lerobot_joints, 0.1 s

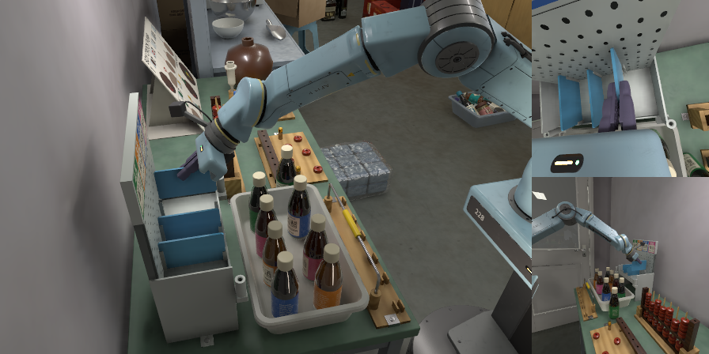R joints -2 52 -26 75 78 28 95, 814 -125 244, 76 1 -65, 0 -100 -1, 3. Torso joints 574. Base. Camera 781 545 726, -15 -78 -61, -98 20 -2
{"j1.pos": -2.3, "j2.pos": 51.7, "j3.pos": -26.1, "j4.pos": 75.5, "j5.pos": 77.7, "j6.pos": 28.2, "j7.pos": 95.5, "grip.pos": 4, "t1.pos": 573.6, "forward.pos": 0.0, "left.pos": 0.0, "turn_left.pos": 0.0}

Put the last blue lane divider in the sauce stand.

{"j1.pos": -2.2, "j2.pos": 52.7, "j3.pos": -25.8, "j4.pos": 75.1, "j5.pos": 78.4, "j6.pos": 27.3, "j7.pos": 94.8, "grip.pos": 0, "t1.pos": 573.7, "forward.pos": 0.1, "left.pos": 0.0, "turn_left.pos": 0.0}
